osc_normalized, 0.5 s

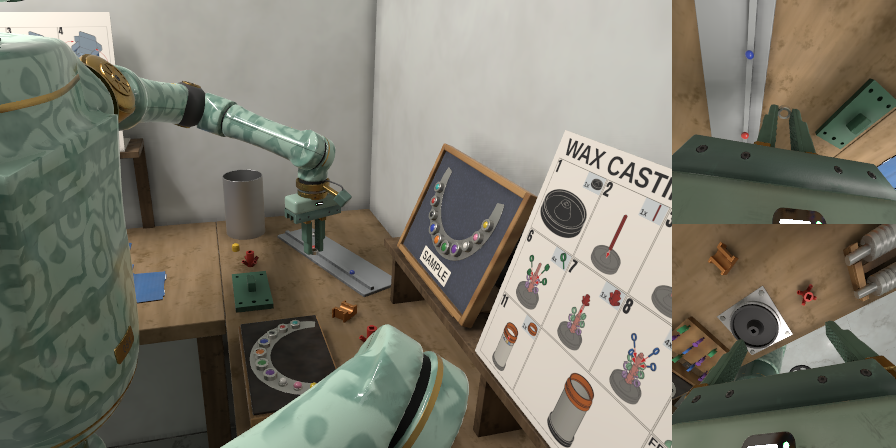R 456 -341 962, 0 0 -100, -8 -100 0, 110. L 387 454 895, 0 0 -100, -83 -55 0, 17. Base. Camera 417 -593 1394, 2 92 -39, 100 -1 1

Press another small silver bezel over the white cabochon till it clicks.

[0.000, 0.000, 0.000, 0.000, 0.000, 0.000, -1.00, -0.070, -0.719, -0.004, 0.000, 0.000, 0.000, 1.00, 0.000, 0.000, 0.000]
